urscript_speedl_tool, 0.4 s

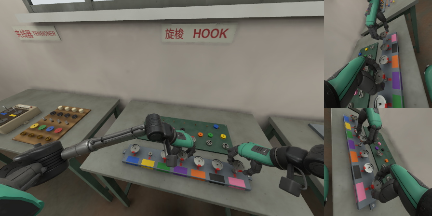R 286 450 200, 0 100 0, -56 0 83, 35, tips 15 22 124, 24 71 125, 6 72 125, -10 42 56, -22 42 51. L 76 448 247, 0 100 1, -96 0 -29, 35, tips 15 -22 124, 24 -72 125, 6 -72 125, -10 -43 56, -22 -42 51. Base. Camera 524, -1 62 78, 100 2 0

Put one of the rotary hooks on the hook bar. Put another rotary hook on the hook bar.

speedl(in_tool([0.000, -0.003, 0.021, 0.00, 0.00, -0.02]), a=5) # right
rq_move(201) # right
set_thumb([0.000, 0.000, 0.000]) # right
set_index([0.000, 0.000, 0.000]) # right
set_middle([0.000, 0.000, 0.000]) # right
set_ring([0.000, 0.000, 0.000]) # right
set_little([0.000, 0.000, 0.000]) # right
speedl(in_tool([0.000, 0.000, 0.021, 0.00, 0.00, 0.00]), a=5) # left
rq_move(201) # left
set_thumb([0.000, 0.000, 0.000]) # left
set_index([0.000, 0.000, 0.000]) # left
set_middle([0.000, 0.000, 0.000]) # left
set_ring([0.000, 0.000, 0.000]) # left
set_little([0.000, 0.000, 0.000]) # left
set_base([0.000, 0.000, 0.000])
